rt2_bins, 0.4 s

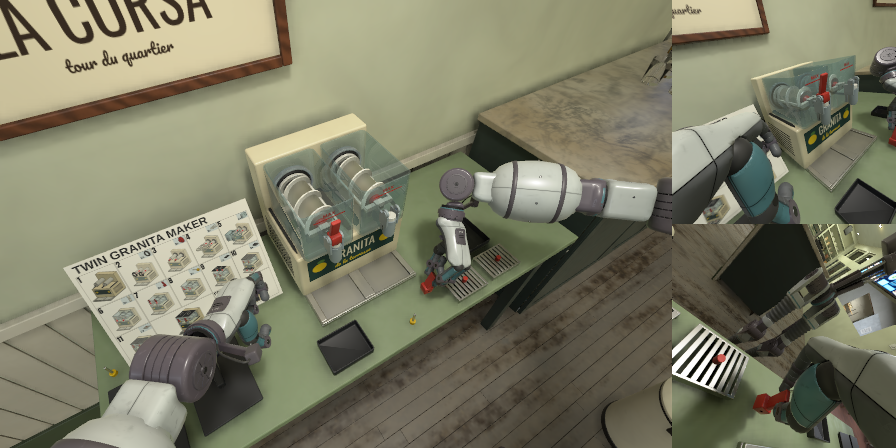R 488 -154 87, 9 41 -91, -97 26 2, 6, tips 21 37 153, 24 73 155, 9 54 82. L 540 283 226, 4 -37 -93, -92 36 -18, 28, tips 24 -24 133, 25 -92 135, 8 -54 92. Base. Camera 189 301 869, 58 -31 -75, -50 -87 -2

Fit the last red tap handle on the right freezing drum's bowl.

0 129 128 144 128 128 128 255 128 128 128 128 128 128 128 129 127 128 128 128 128 128 128 194 128 128 128 128 128 128 128 128 128 128 128 128
